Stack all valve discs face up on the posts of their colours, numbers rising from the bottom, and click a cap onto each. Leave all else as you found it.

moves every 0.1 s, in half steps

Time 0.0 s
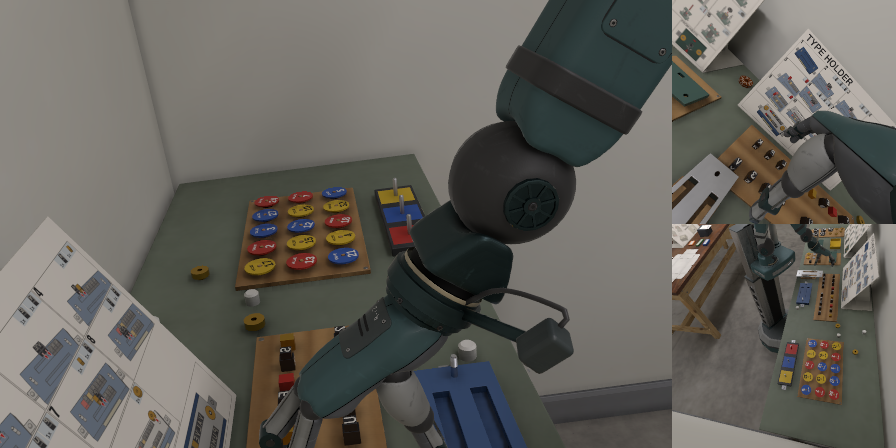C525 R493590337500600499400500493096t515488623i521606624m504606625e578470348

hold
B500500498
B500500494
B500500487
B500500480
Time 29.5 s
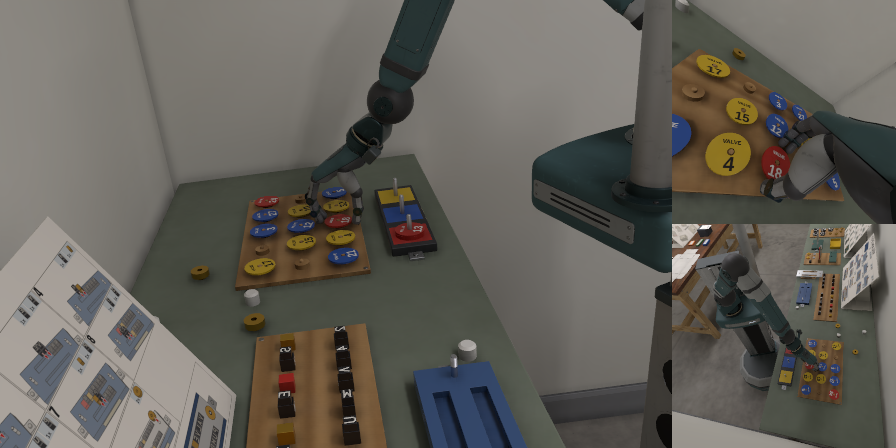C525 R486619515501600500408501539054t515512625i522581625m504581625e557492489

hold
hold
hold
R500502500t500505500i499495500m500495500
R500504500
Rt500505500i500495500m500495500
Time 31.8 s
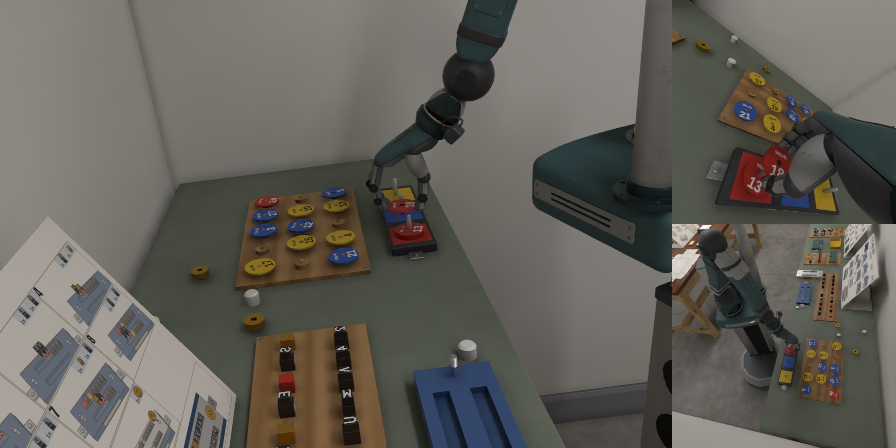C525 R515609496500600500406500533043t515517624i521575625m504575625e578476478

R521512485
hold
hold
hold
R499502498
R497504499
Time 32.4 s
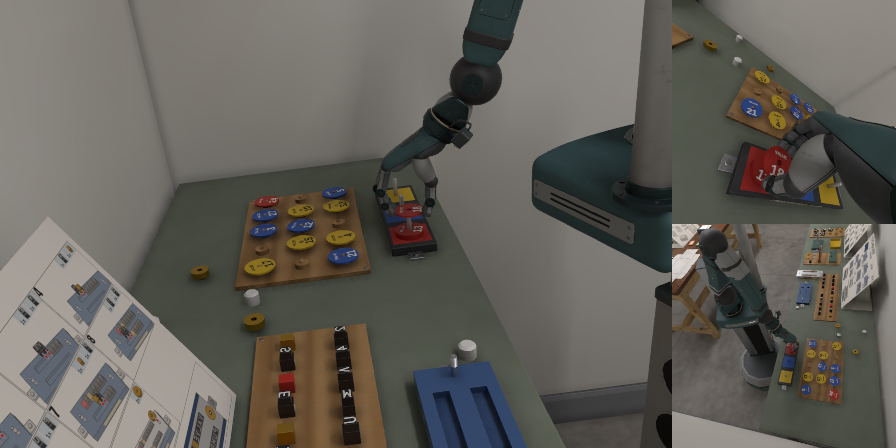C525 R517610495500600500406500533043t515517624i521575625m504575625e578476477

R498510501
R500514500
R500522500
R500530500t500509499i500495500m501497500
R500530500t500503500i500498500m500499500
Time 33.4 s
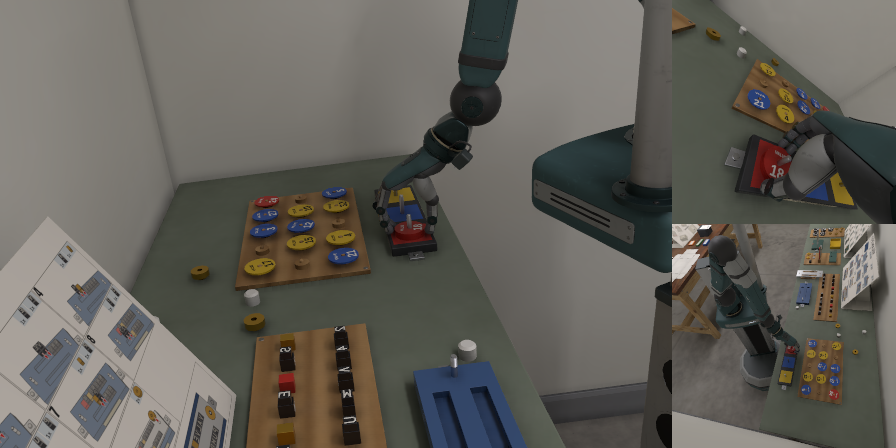C525 R516618495500600500406500533053t515512625i521580626m504580626e570481480

R500496500
R498472501
R494448506
R467444527501504502500
R437456550500506500500
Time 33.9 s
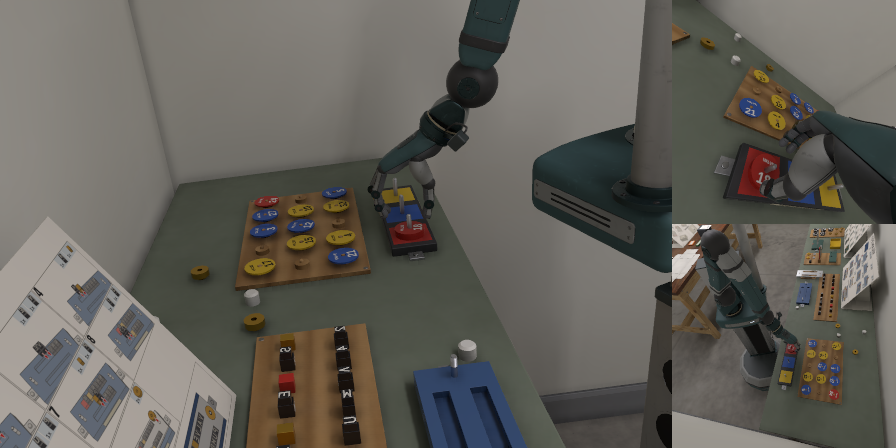C525 R514610497500600500406500534055t515511625i521582626m504582626e577477478

R414476566500508500500
R410492571500508500500
R412498572500508500500
R412500574500508500500
R409500574501506502500
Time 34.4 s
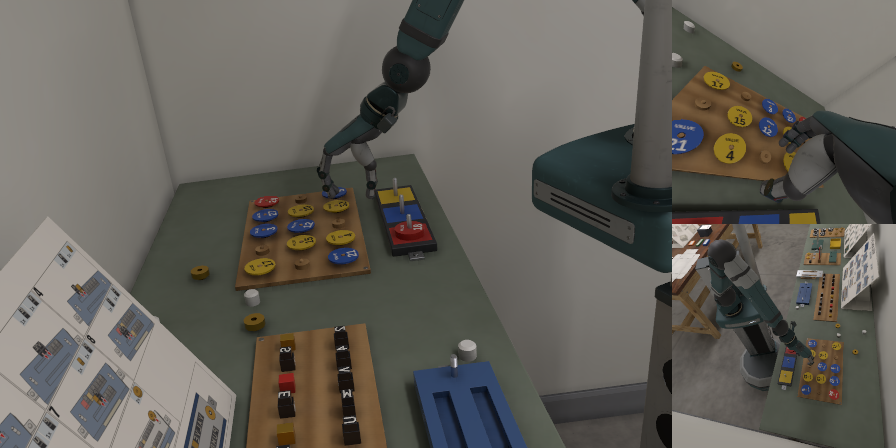C525 R491607515501600499409501541055t515511625i521582626m504582626e567483485

R411500573501506502500
R411500573501506502500
R411500573
R411500573501504502500
R411502573501504502500
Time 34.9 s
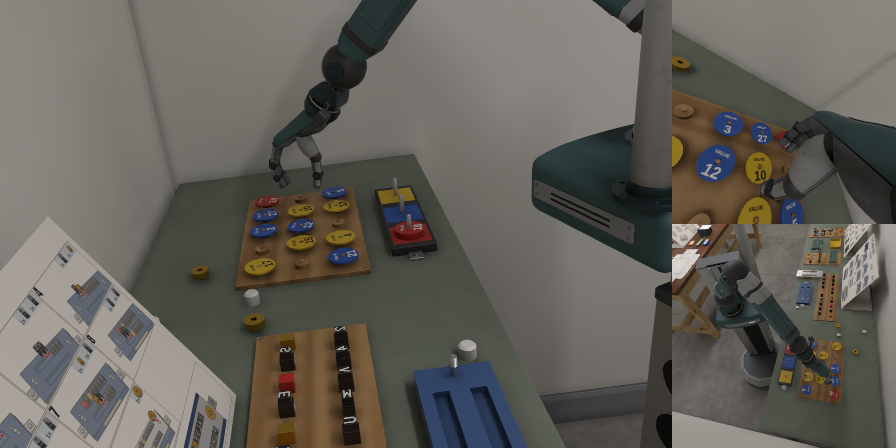C525 R468607533501600499411501545055t515511625i521582626m504582626e555496494

R411514570501504502500
R420528565
R445546545502502503500
R474558523
R492548507
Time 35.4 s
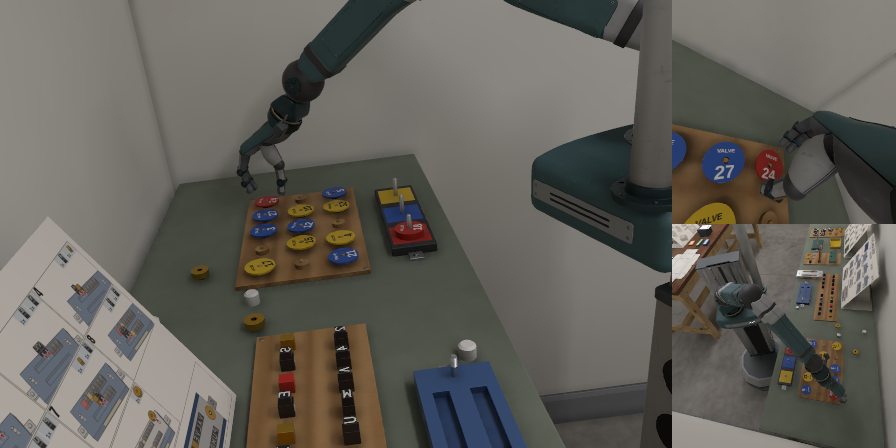C525 R451615547501600500412501547055t515511625i521582626m504582626e544515502

R498530501
R500516500
R502510499
hold
hold
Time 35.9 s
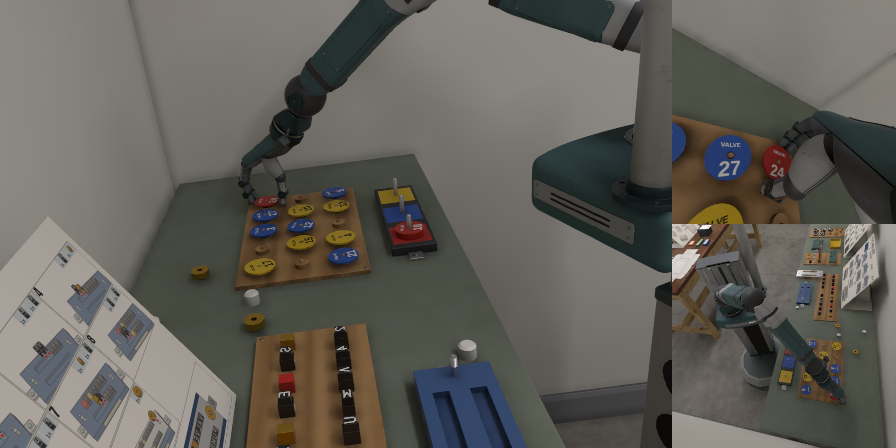C525 R451620547500600500412500547055t515511625i521582626m504582626e543518502

R500500500
hold
Rt500506500i500495500m500495500
R500500500
R498500501i500495500m500495500
Rt500504500i500494500m500495500
Rt500499500i500499500m500495500
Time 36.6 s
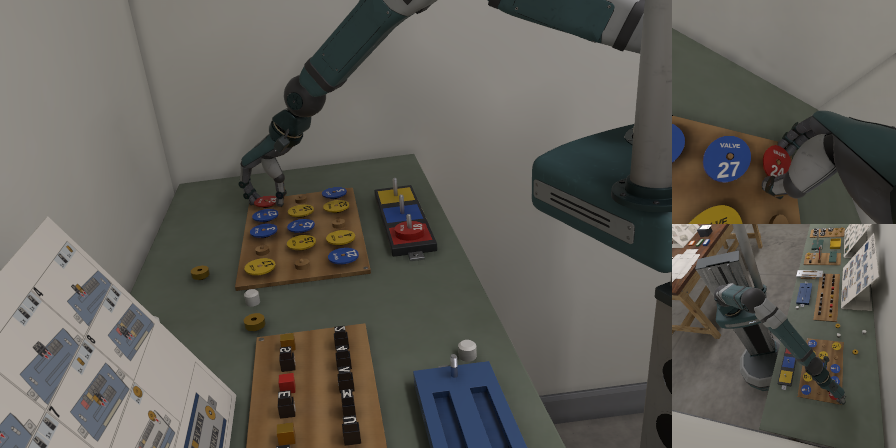C525 R451620547500600500412500547045t515516625i521577626m504576626e542518502

Rm500494500
Rt500504499i500497499m500500499
Rt500510499i500494499m500500499
Rt501513498i499492499m500499499
R502496499m500497499
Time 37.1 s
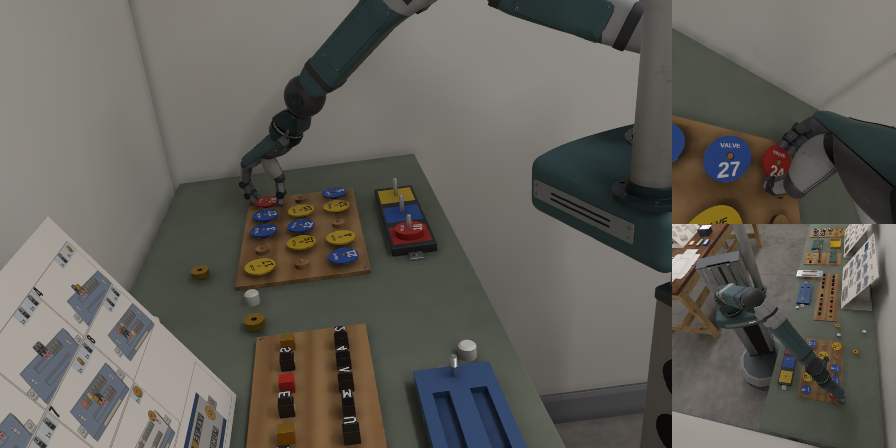C525 R451620547500600500412500547043t515517624i521576625m504575625e542518502

R502488499m500496499
R502466499i500491499
R509446495
R532442476
R558450453499498498500
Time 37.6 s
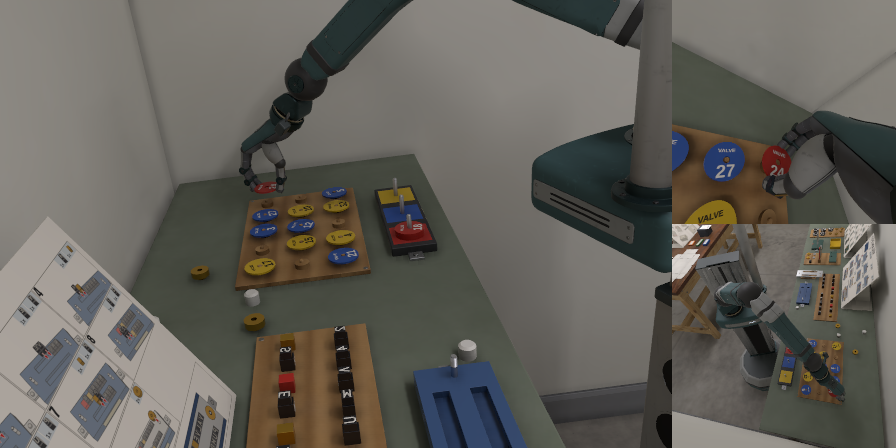C525 R453611545499600500412499547042t515517624i521575626m504574625e546510500

R578470439499496498500
R586488434
R588500433499496498500
R587502431499496498500
R589502430499494498500
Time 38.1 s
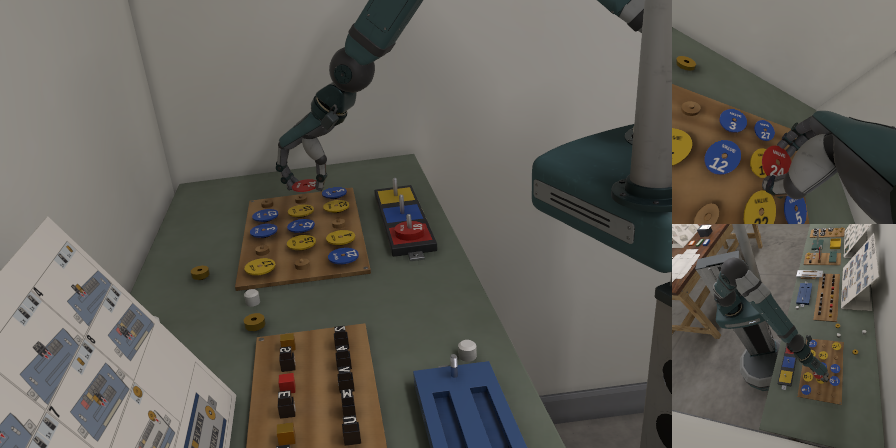C525 R475607528499600500410499544042t515517624i521575626m504574625e558492491

R589500430499494498500
R589500430499494498500
R589500430499494498500
R589502430499494498500
R587502431499494498500
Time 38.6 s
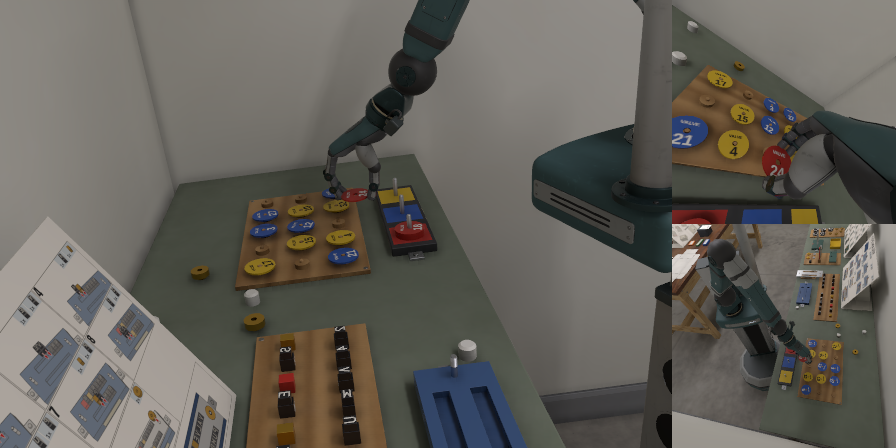C525 R498607510500600500408499539042t515517624i521575626m504574625e571481483

R587502431499492498500
R582504434499492498500
R564510447499494498500
R543516463499494498500
R521514480
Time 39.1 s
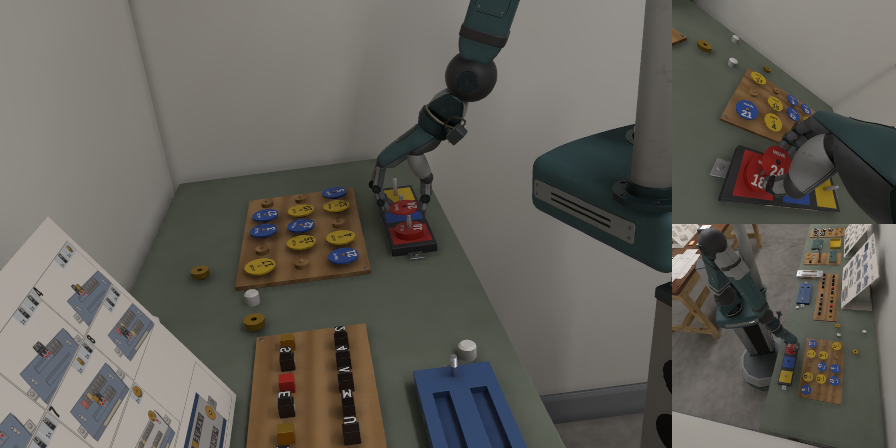C525 R516609496500600500406500533042t515517624i521575626m504574625e579476477

hold
hold
hold
R501500502
R499504503
R499508503
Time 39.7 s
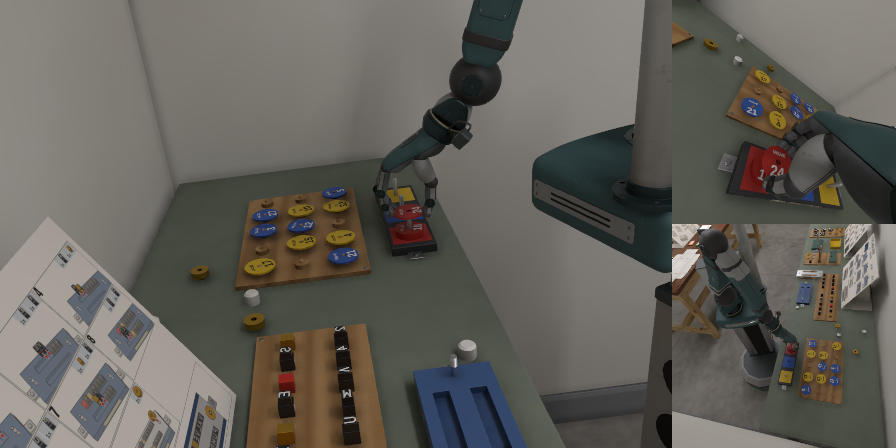C525 R517610495500600500406500533042t515517624i521575626m504574625e578477477

R501514502
R500520500
R500526500t500508499i499494499m501498500
R500524500t500503500i500498500m500499500
R503520501t500499500i500501500m500501500
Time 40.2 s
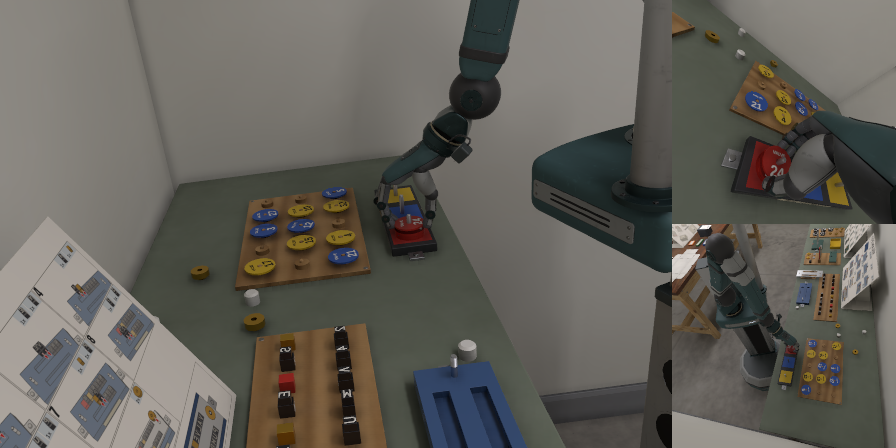C525 R517616495500600500406500533044t515516624i521576626m504574625e572480479

R502512499t500497500i500503500m500503500
R500504500t500495500i500505500m500505500
Rt500495500i500506500m500507500
Rt500498500i500504500m500505500
R500496500m500502500
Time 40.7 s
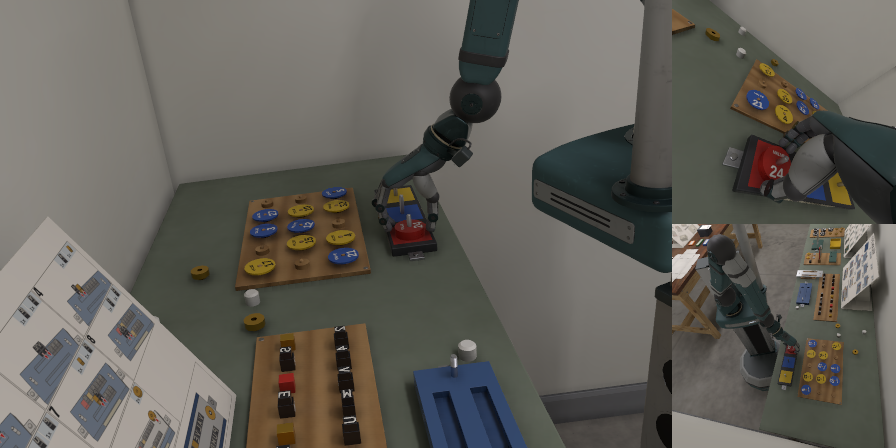C525 R517617495500600500406500533056t515511624i521582626m504582625e571480480

R500476500
R492454502i500499500
R462448511
R428458520
R403478526
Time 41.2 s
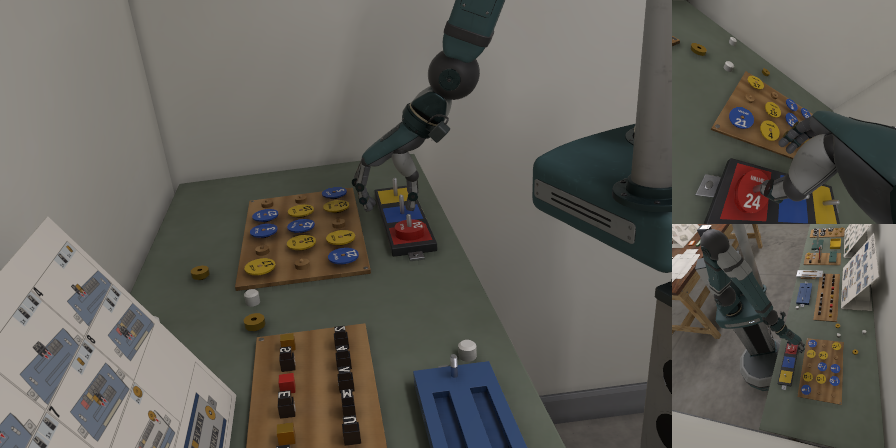C525 R506607498500600500406500533055t515512624i521582626m504582625e577477478

R397492527500498500500
R397498527
R395500528
R395500528501498502500
R395500528
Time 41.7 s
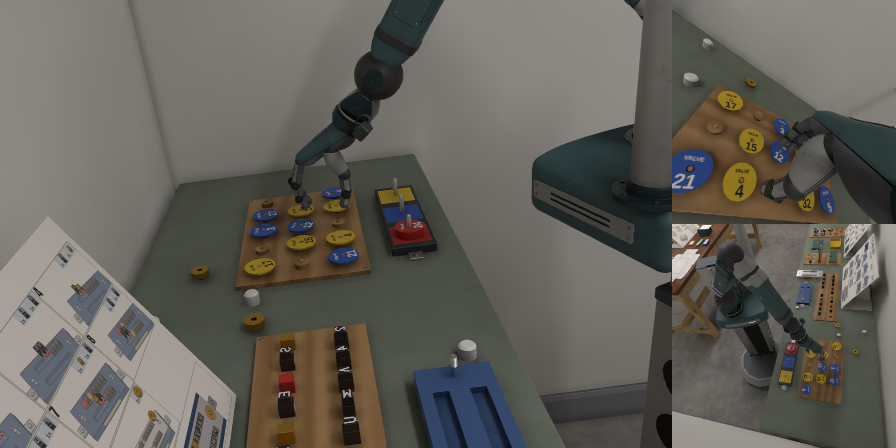C525 R479607505501600500405501531055t515512624i521582626m504582625e563485482

R397500527
R397504527
R400516528
R409528524
R440546517
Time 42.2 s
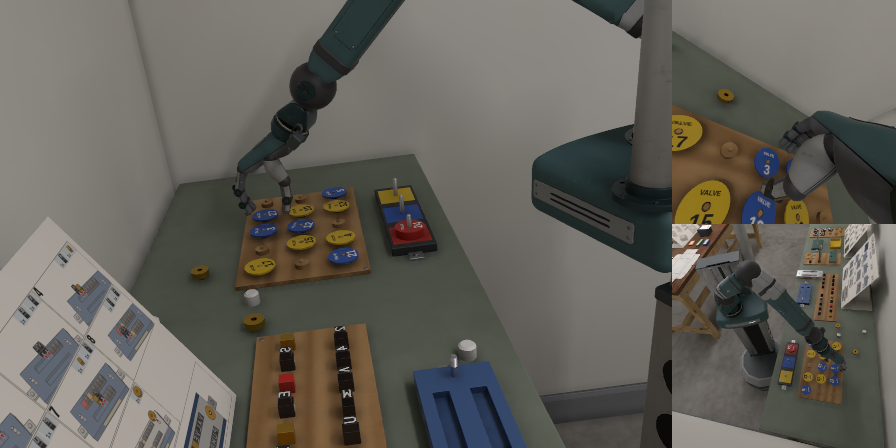C525 R454611512501600499405501531055t515512624i521582626m504582625e548500486

R474556507
R494546501
R500526500501500502500
R500514500
R503510501
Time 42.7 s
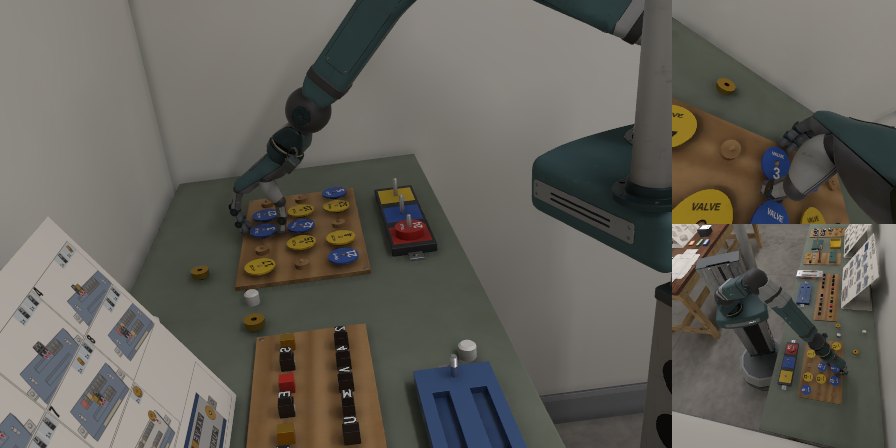C525 R452619513500600500405500531055t515512624i521582626m504582625e543507488

R502506499
hold
R500500500
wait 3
Rt500505500i500495500m500495500
hold
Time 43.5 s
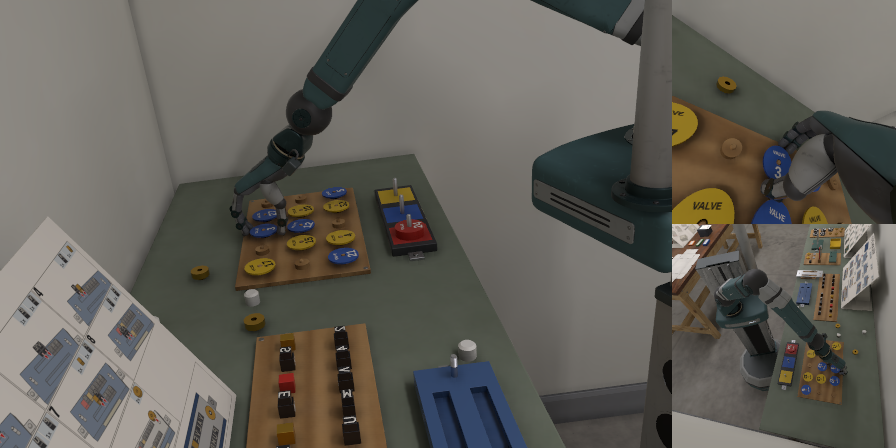C525 R452620513500600500405500531050t515514624i521579626m504579625e543508488

Rt500505500i500494500m500495500
Rt500504500i500494500m500495500
Rt500499500i500498500m500495500
Rm500495500
Rt500504500i500496499m501500500
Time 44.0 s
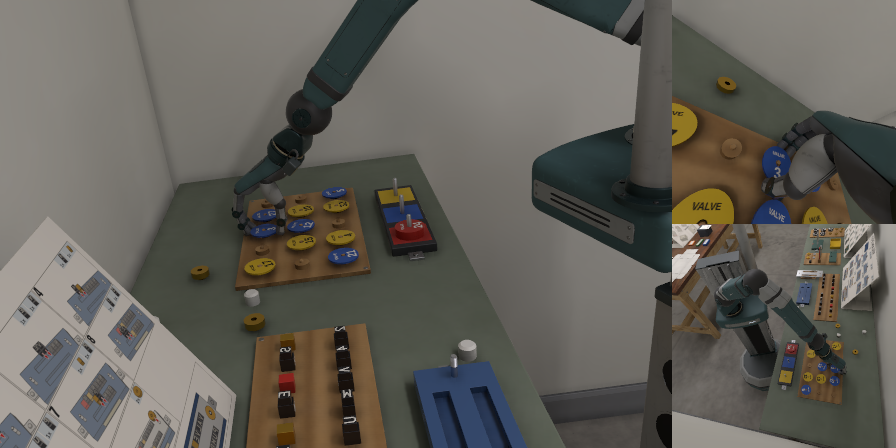C525 R452620513500600500405500531045t515514625i521576626m504574626e543508488

Rt501510499i500493499m501500499
R503496501t501513498i499492498m500499499
R503488501m500497499
R503466501i499491498m500496499
R512446500
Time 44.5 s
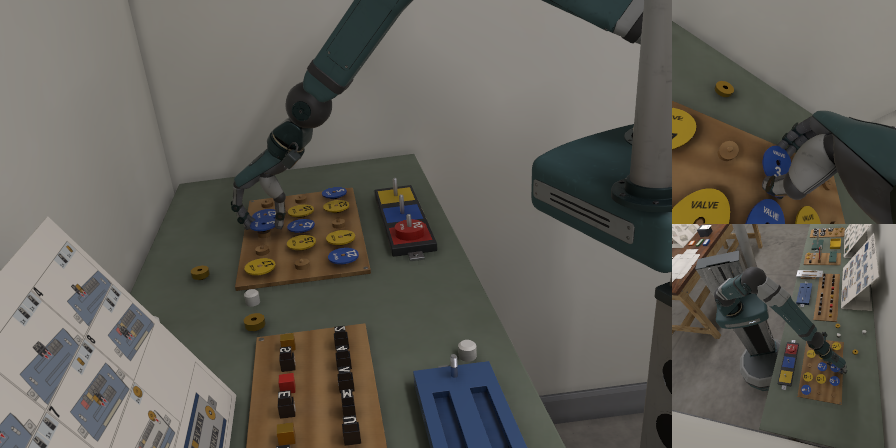C525 R453615513500600500405500531043t515517624i521575625m504574625e544506488

R543442502500502500500i500491499
R579454504500506500500
R602472506500508500500
R612490507500508500500
R614500506499508498500
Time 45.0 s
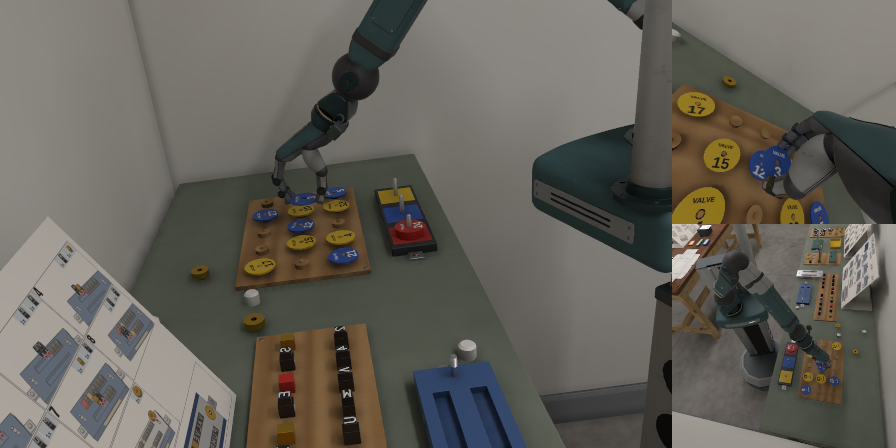C525 R475607514499600500407499536043t515516624i521574626m504574625e558491486

R615502508499510498500
R615500508499510498500
R615500508499510498500
R615502508499512498500
R609506507499512498500
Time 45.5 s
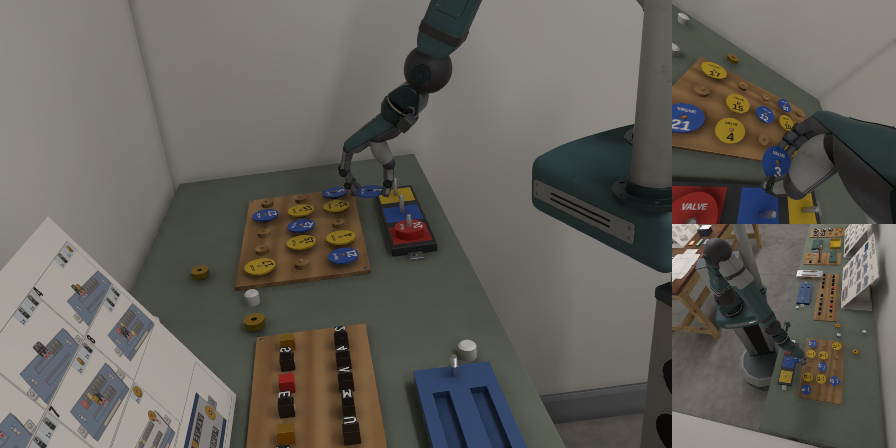C525 R505607515499600500411499545043t515516624i521574626m504574625e572481485

R589512507499510498500
R560516506501508497500
R529512506
hold
R504502502
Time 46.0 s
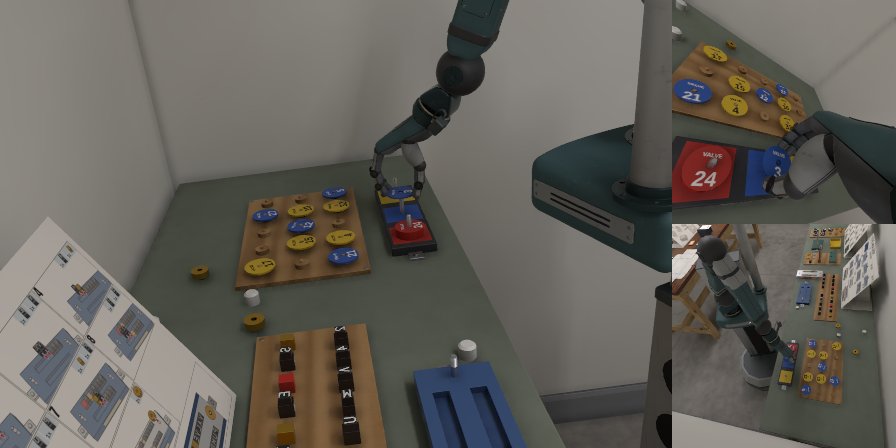C525 R515610515500600500413500549043t515516624i521574626m504574625e577479485

hold
hold
R500498504
R501498506500502500500
R500500504
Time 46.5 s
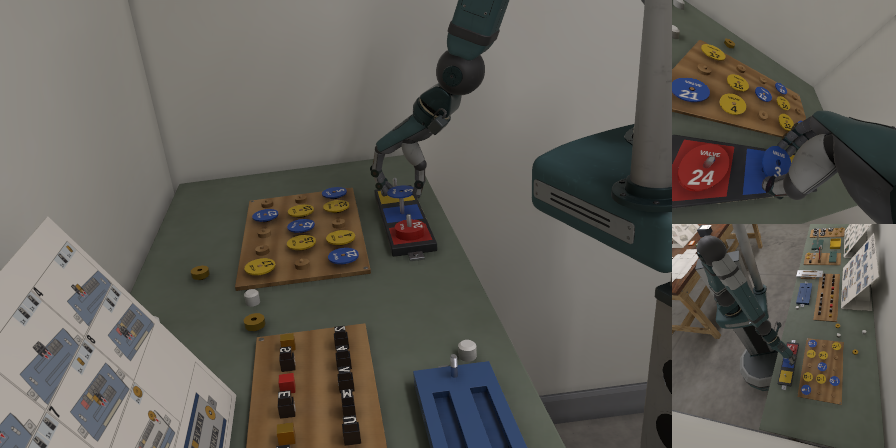C525 R516610516500600500413500550043t515516624i521574626m504574625e577479485

R499504503
R500510500
R500516500
R500524500
R500530500t501509499i500493499m500498500
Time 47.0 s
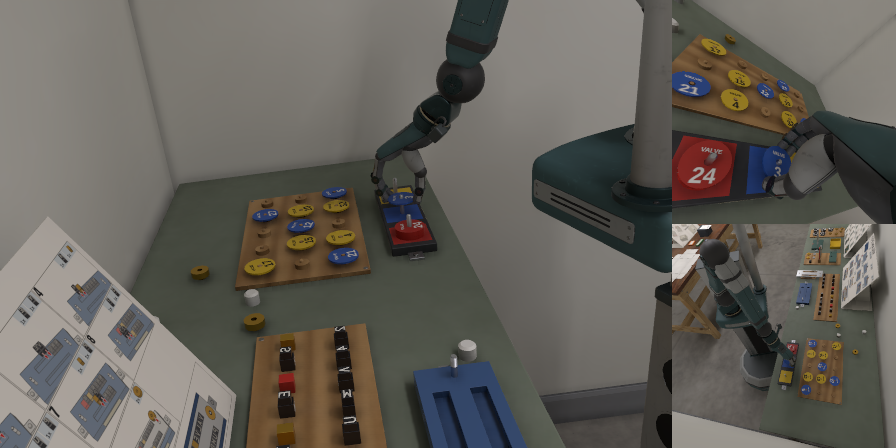C525 R515614516500600500413500550043t515516624i521574626m504574625e574480487

R500530500t500503500i500498500m500499500
R500524500t500499500i500501500m500501500
R500514500t500497500i500503500m500503500
Rt500495500i500505500m500505500
Rt500495500i500507500m500506500
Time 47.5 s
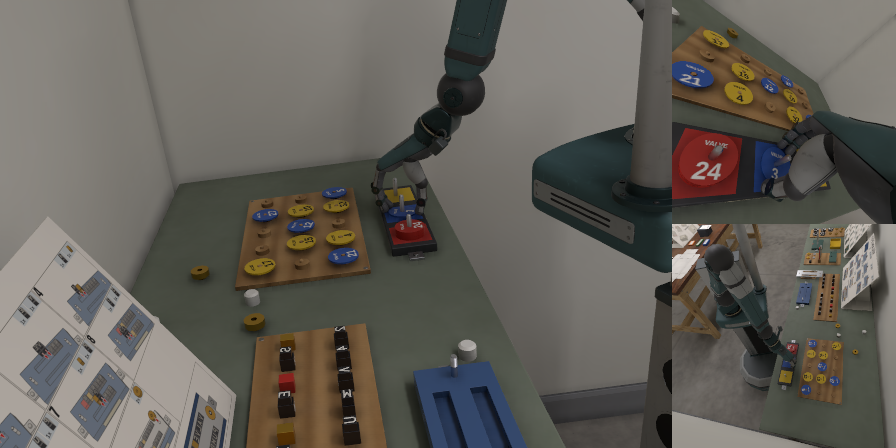C525 R515618516500600500413500550051t515512624i522579626m504578625e570483489

Rt500498500i499507500
Ri499505499
R500486500t500501500m500501500
R500460500i500499500
R488444514500502500500i500498500
